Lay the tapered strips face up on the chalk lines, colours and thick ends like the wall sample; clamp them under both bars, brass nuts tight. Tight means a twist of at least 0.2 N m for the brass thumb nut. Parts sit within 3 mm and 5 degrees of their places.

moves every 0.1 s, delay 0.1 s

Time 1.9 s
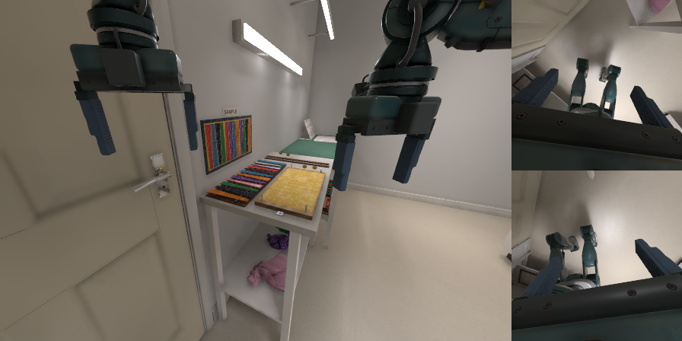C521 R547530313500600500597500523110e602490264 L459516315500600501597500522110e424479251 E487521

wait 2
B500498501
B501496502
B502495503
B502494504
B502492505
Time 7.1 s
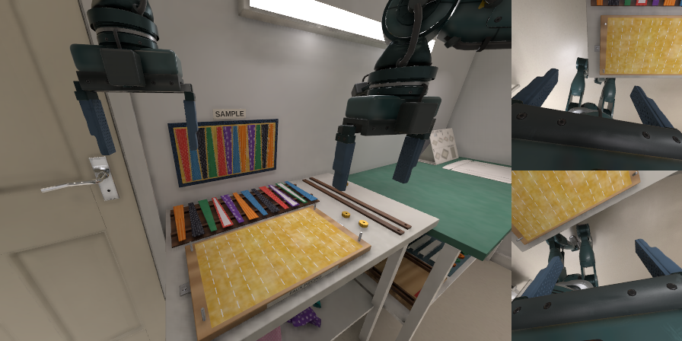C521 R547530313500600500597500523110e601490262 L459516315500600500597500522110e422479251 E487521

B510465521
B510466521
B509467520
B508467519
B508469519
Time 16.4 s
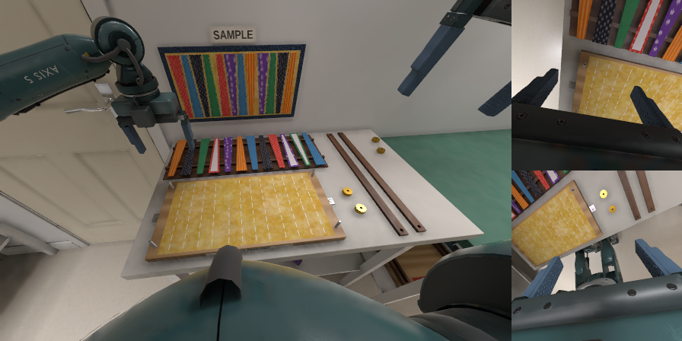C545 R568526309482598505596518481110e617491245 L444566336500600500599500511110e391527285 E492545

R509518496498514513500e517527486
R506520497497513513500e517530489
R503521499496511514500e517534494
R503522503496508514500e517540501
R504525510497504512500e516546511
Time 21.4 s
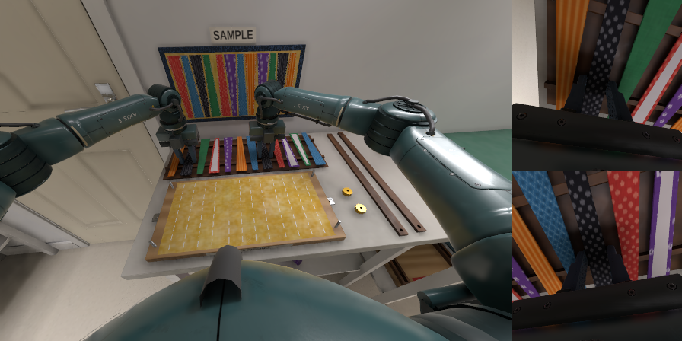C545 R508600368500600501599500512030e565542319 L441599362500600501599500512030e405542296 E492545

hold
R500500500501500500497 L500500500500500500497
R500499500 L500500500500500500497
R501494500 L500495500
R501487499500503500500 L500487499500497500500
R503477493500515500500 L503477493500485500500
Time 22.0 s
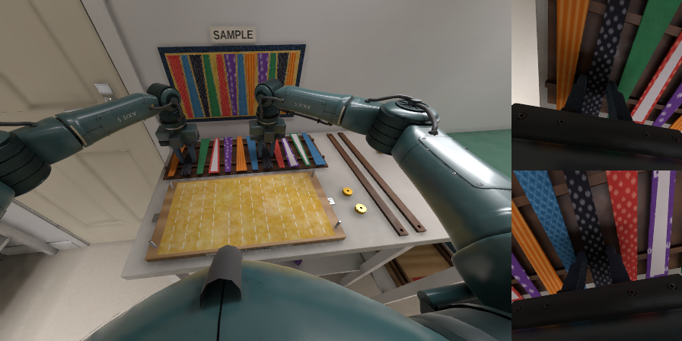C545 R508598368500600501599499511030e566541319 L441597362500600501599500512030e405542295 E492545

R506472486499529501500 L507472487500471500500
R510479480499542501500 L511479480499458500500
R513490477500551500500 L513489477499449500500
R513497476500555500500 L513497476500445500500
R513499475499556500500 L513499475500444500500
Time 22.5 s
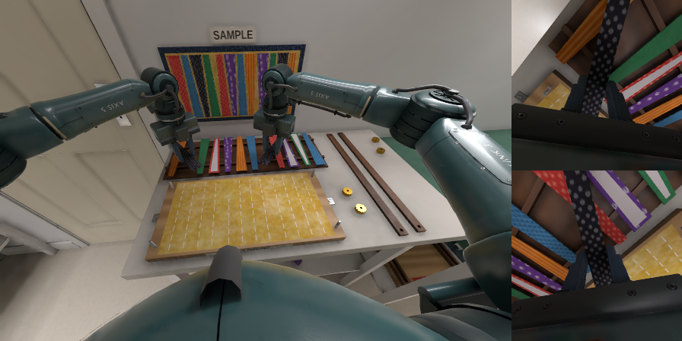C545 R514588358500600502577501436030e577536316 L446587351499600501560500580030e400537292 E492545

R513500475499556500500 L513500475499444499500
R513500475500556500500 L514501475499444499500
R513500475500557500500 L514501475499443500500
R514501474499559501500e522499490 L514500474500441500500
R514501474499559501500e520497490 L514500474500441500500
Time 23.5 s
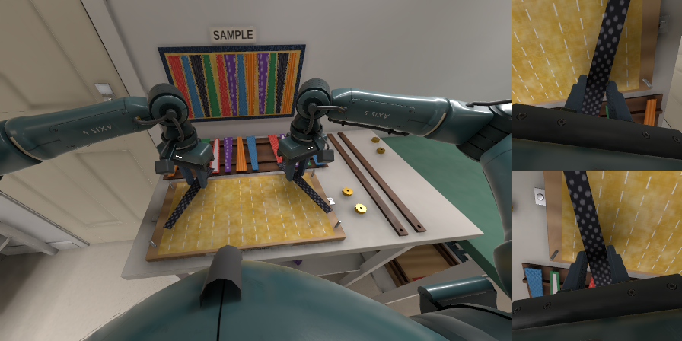C545 R527588331500600501409500459030e598537307 L460588325500600501402499519030e395538289 E492545

R505500489500525500500 L506500489499475500500
R502500495500510500500 L502500496499489500500
hold
hold
R500501501 L500501500
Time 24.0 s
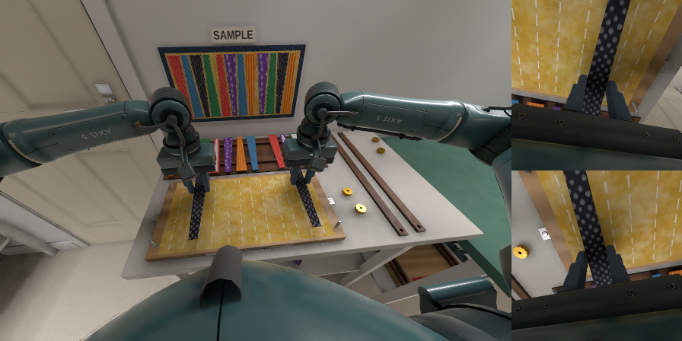C545 R529588327499600501401500488030e602537304 L462588321500600500401500488030e395538289 E492545

R500507500499500499500 L500507499
R500515500 L500515499
R500521500 L500521500e499508499
R500523499 L500523500e499508499
R501517499 L500517499e499507499
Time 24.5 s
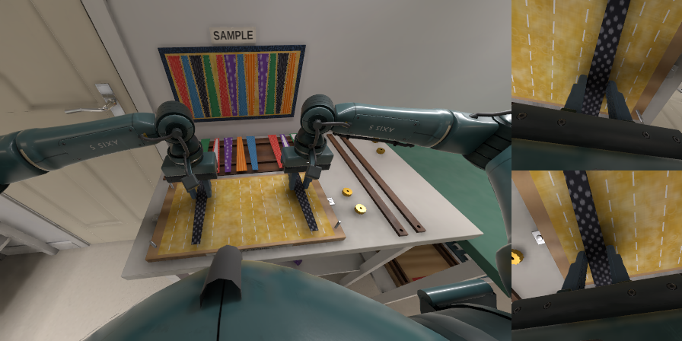C545 R529596327500600500401500488030e601539304 L463595321500600500401500488030e395541289 E492545

R500508500500500500506 L500509500500500500506e500504500
R500502500
R500501500 L500500500
hold
R500499500 L500499500
R500495500e501493500 L500495500
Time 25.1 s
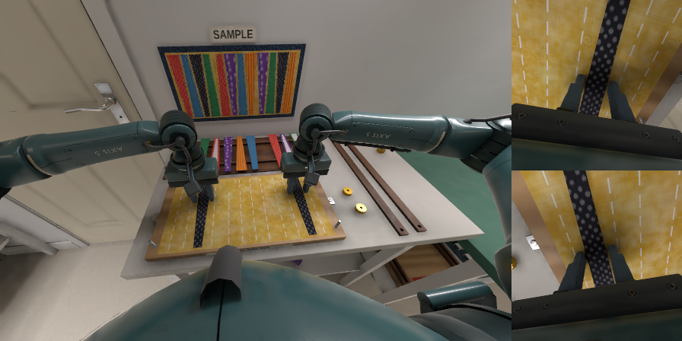C545 R529598327500600500401500488036e601541304 L462598321500600500401500488036e395542289 E492545

R499488501500498500500e499491501 L499488500501503500500
R491479505500486500500 L497479498501515500500
R482475510500471500497 L495474496500529500500
R473481514500456500500 L492480493499543500500
R467491517500446501500 L490489492500554500500
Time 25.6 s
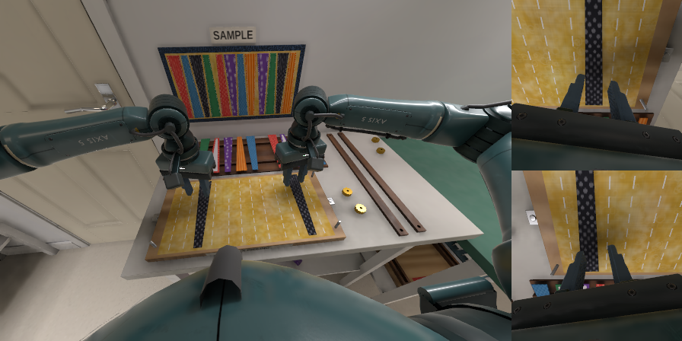C545 R522589331501600500413501450033e594537309 L460588319500600501404500529036e393538288 E492545

R465497519500442501500 L489495492500558500500
R465499519500442500500 L489497492500558500500
R465500519500441500500e465498513 L489498492500559500500
R466501519501442501500e464497511 L490499492500558500500
R466500519501441501500 L490498492500559500500
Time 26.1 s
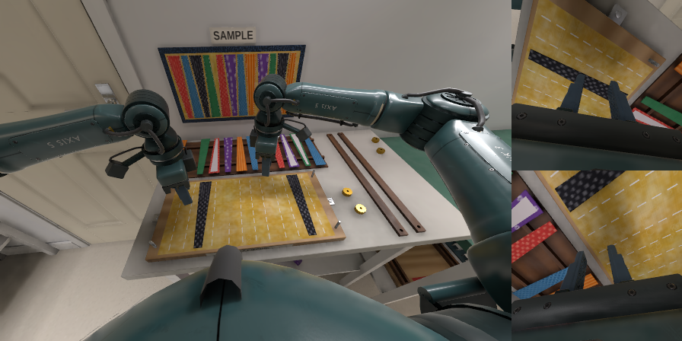C545 R503589342500600500504500400033e575536317 L454586315500600501482499598036e387538283 E492545

R466500519501442500500 L490498492500558500500e491499491
R465499520501441500500 L489498492500559501500e491498491
R465500519500441500500 L489498492500559501500e491499491
R466500519500442500500 L490498492500558500500e491500490
R467500518501444501500 L490498493500556500500e491500490
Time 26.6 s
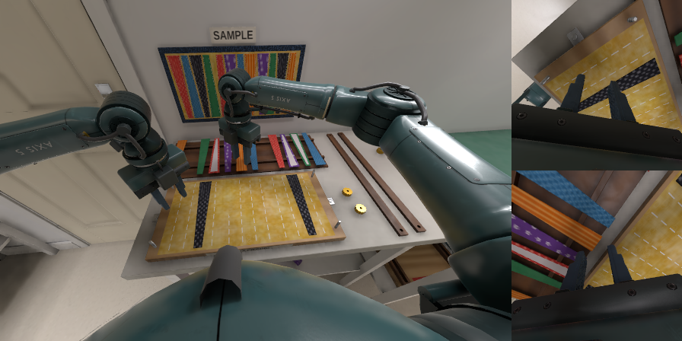C545 R486589351500600500586500449033e557536320 L449585311499600501572500569036e383538278 E492545

R472500515501452501500 L491498494500548500500e492501491
R479500512500464500500 L494499495499536500500e494501494
R489500507500480500500 L497500497499519500500e498500497
L499500499500506500500
hold
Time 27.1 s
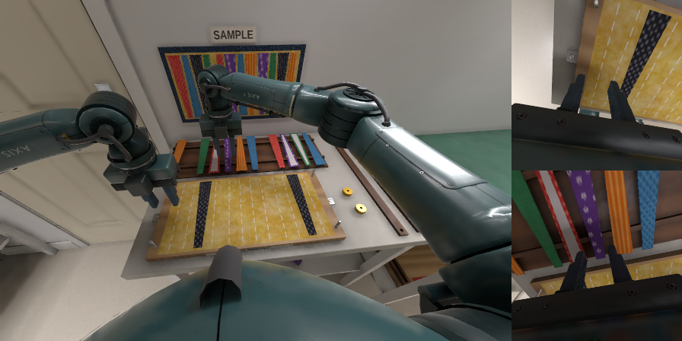C545 R475589357500600501599500512033e540536318 L446584308500600501599500511036e380538274 E492545

hold
R499509506
R499519512
R498525515
R498526516501500500500
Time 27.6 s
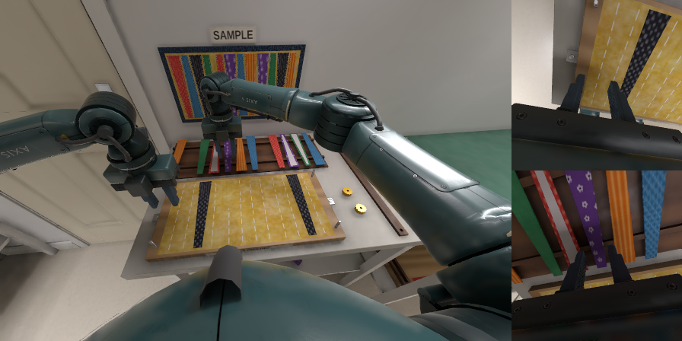C545 R475594361500600501599500512033e538538318 L446584308500600501599500512036e380538274 E492545

R499517511
R500507505500500500489
hold
hold
R500500500501500500495
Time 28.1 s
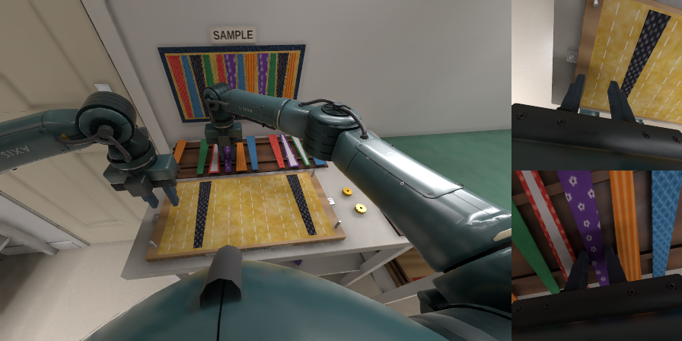C545 R475600365500600501599500512025e533542317 L446584308500600501599500512036e380538274 E492545

R500500500
hold
R500499500
R500494500
R501487499
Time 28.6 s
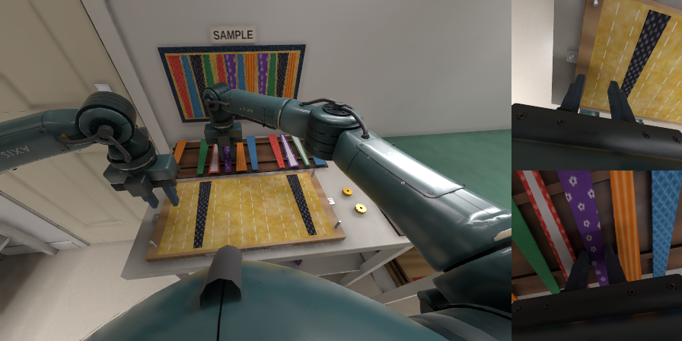C545 R475600364500600502599500512024e534541317 L446584308500600501599500512036e380538274 E492545

R506477492
R513472482
R522479471
R528491462499500500500
R534497455 L502500504
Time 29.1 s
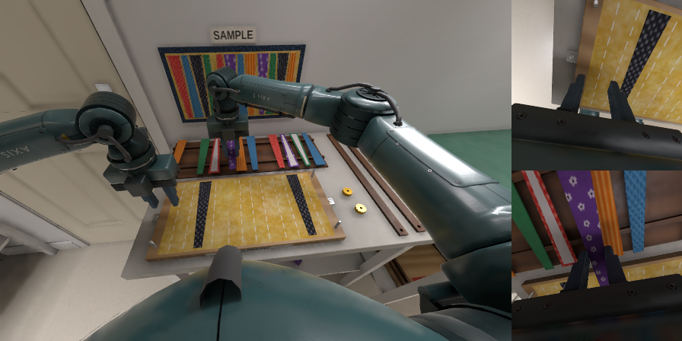C545 R482589355500600503599500512024e546536319 L446584308500600501599500512036e380538274 E492545

R537499450 L505501511
R539500447 L512502525
R539501447 L520503542500500501507
R540501447498500499500 L526504554
R539501447 L528505558
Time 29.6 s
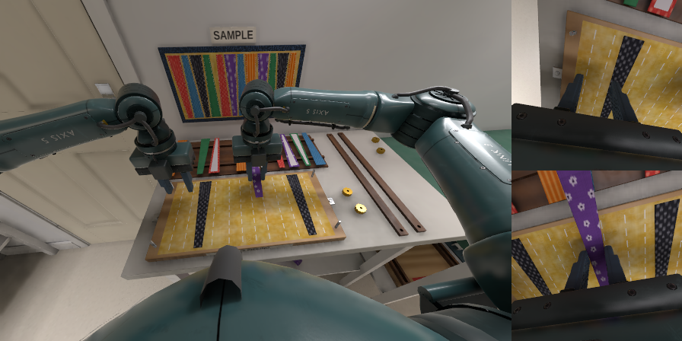C545 R502588328499600502599500512024e574536317 L453585322499600500599501512043e387538282 E492545

R533501454 L526505555
R526501464 L524504550
R516501478 L518503537
R507501490 L509501520
L503500508
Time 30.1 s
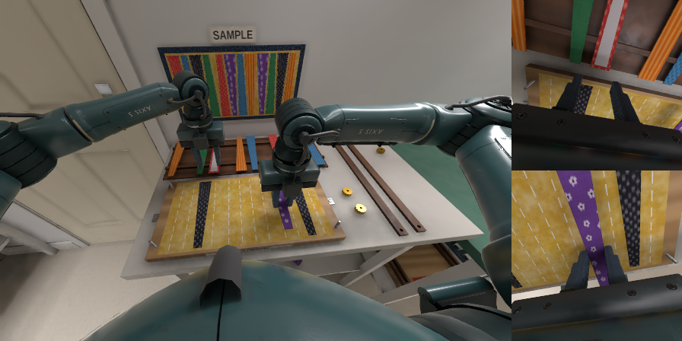C545 R515588309500600501599500512024e590537311 L465587347499600500599501512043e408539297 E492545

L501500503501500499500
hold
hold
R500507500 L499510504
R500515501 L499520510
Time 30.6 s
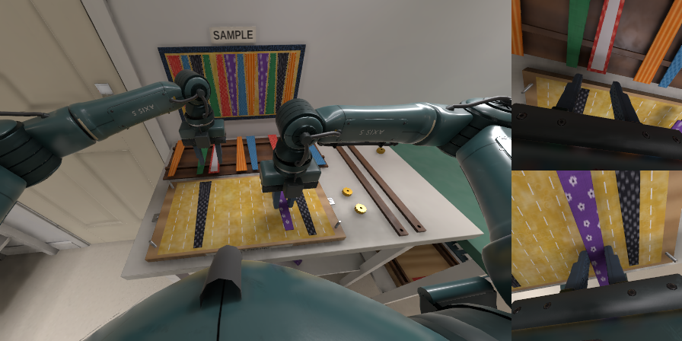C545 R515590309500600500599500512024e591538311 L465589349500600501599500512043e410540298 E492545

R500521501500501501500 L499528514
R500522501e500507499 L499528514501501500500
R500516500e500505500 L499519508e504506501
R500508500500500500510 L499507504501500500489
R500502500500500500505
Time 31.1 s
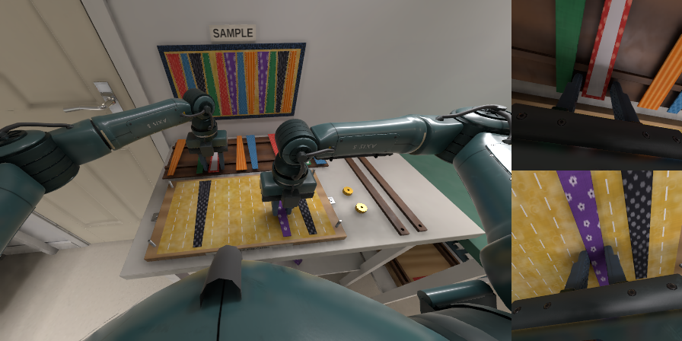C545 R515598309499600500599501511024e591541310 L465599354500600501599500511041e413543299 E492545

R500501500
L500500500500500500496
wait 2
R500499500
R500495500
R499488501500501501500 L500499500
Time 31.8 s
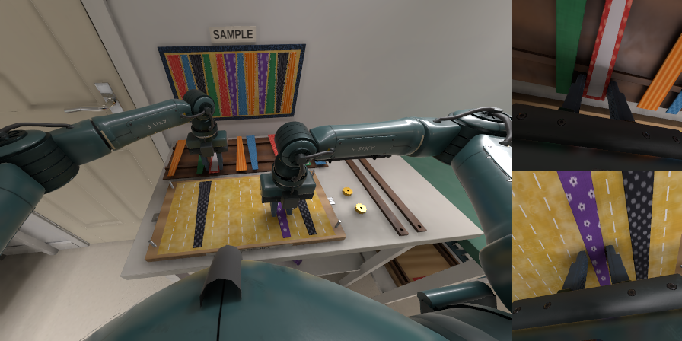C545 R515597309499600500599501511029e591541311 L464599354500600501599500511034e413543299 E492545

R494476507499503509500 L500494500
R488466516497505519512 L501485499500500498500
R479464530493509534500 L506471497500498491500
R471465542489512547500 L512460494501495481500
R469465548486513554500 L521458490501491465500
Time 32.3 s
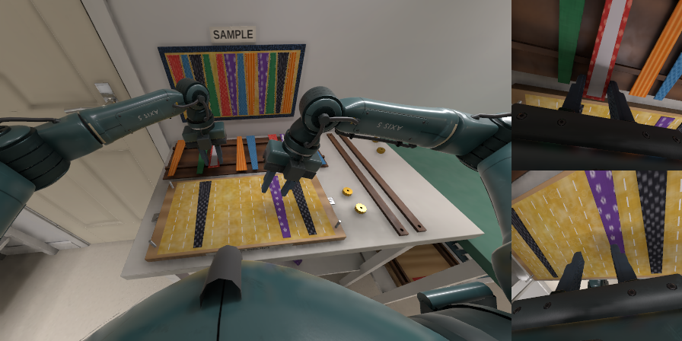C545 R508583318462592495592538499041e600541305 L466590353510600502599490513034e411541298 E492545

R470465550485511554500 L528460486500488452500
R472464552483510554500 L529460484497487445500
R476465549482507551500 L529459484495489443500
R484474539485505540500e475543502 L528458484493491443500
R489483526489503527500 L523459484492493445500
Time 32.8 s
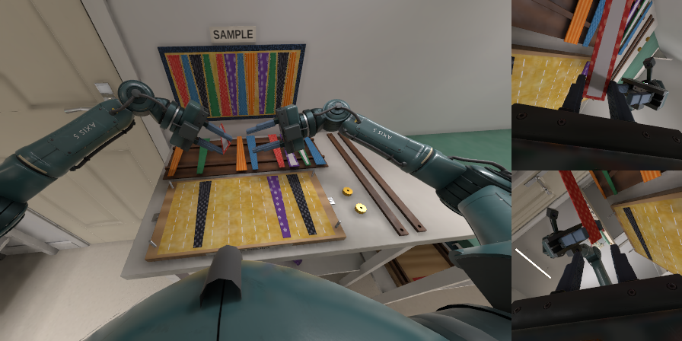C545 R494564344402519489521591465041e603563298 L481568345584553509548419532034e392556284 E492545

R494491512495501514500 L515468488494496457500
L510479493495498471500
L506489497497500485500
hold
L500501499500500499500
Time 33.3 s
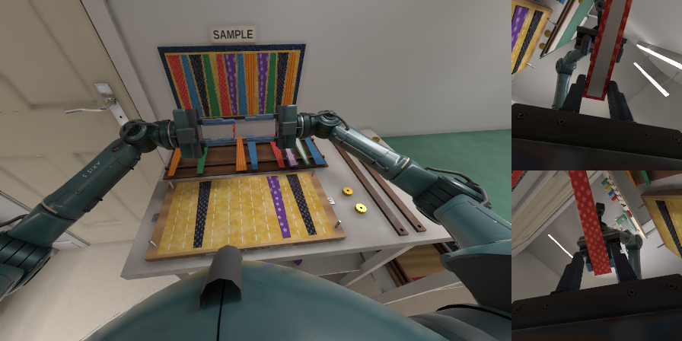C545 R492561349400500490504591459041e596571299 L487555340599500511496409542034e394577274 E492545

hold
L500500500
R500500500
R499500500
R493500499
R486500498499500500500
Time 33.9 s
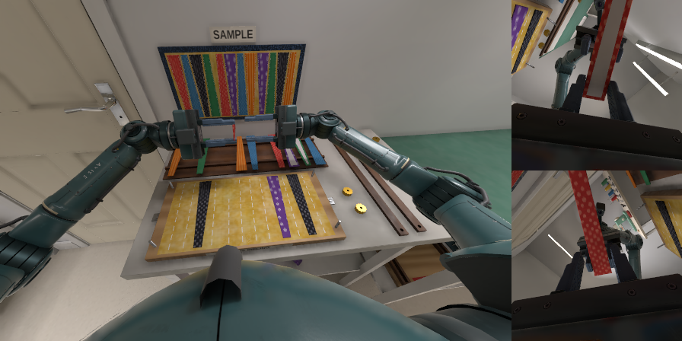C545 R491561349400501490505591459041e596571299 L487555340599500511496409542034e394578274 E492545

R482499497
R482499498
R487499498
R495500500500500500487
R499500500
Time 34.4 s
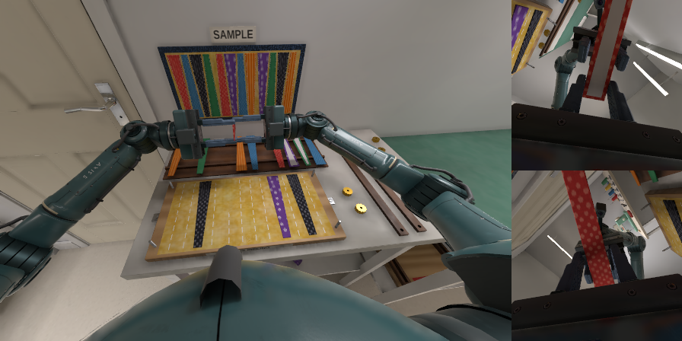C545 R484560348401500490505591458041e592572301 L487555340599500511496409542034e394578274 E492545

hold
hold
R500500499500500500496
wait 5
L500500501500500500510
hold
